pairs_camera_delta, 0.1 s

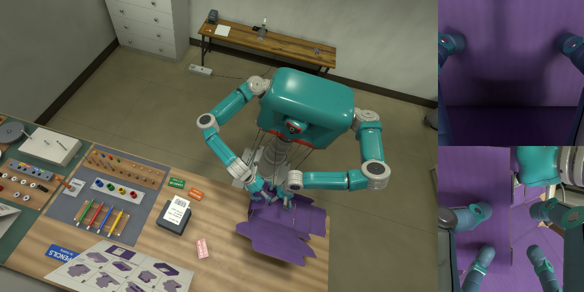R 207 212 988, 62 57 54, 32 44 -84, 50, tips 0 -32 123, 31 0 123, 0 32 123, -33 0 123. L 307 268 1117, -9 57 82, -87 35 -34, 104, tips 0 59 123, 59 0 123, 0 -59 123, -59 0 123. Base. Camera 1077, 8 -52 -85

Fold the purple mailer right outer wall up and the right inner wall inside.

R: position x=+17 y=+15 z=+9 rotation rx=+0.2 ry=+0.1 rz=-0.1 grip=+1 thumb thumb_x=+0 thumb_y=+0 thumb_z=+0 index index_x=+0 index_y=+0 index_z=+0 middle middle_x=+0 middle_y=+0 middle_z=+0 ring ring_x=+1 ring_y=+0 ring_z=+0 | L: position x=+1 y=+11 z=+18 rotation rx=+3.3 ry=+1.0 rz=+0.3 grip=+1 thumb thumb_x=+0 thumb_y=+1 thumb_z=+0 index index_x=-12 index_y=+0 index_z=+3 middle middle_x=+0 middle_y=+0 middle_z=+0 ring ring_x=+0 ring_y=+0 ring_z=+0
